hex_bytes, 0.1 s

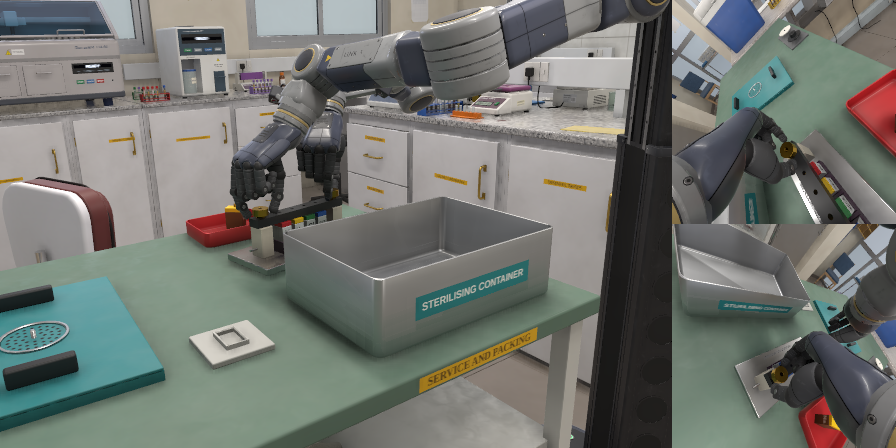R -17 250 1012, 0 100 0, -20 0 -98, 19, tips 15 24 124, 15 71 126, 7 44 74, -10 40 66, -21 39 59. L -130 250 901, 1 100 0, 84 0 54, 18, tips 15 -24 124, 15 -70 125, 7 -43 74, -10 -40 66, -21 -39 59. Base. Camera 347, -1 30 95, 100 3 0

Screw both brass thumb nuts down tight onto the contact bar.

800800800800800800D1E7FF8218007FE7EA800800800800800800800800800800800800800800800800D3E7FF7DB8007F8814800800800800800800800800800800800800800
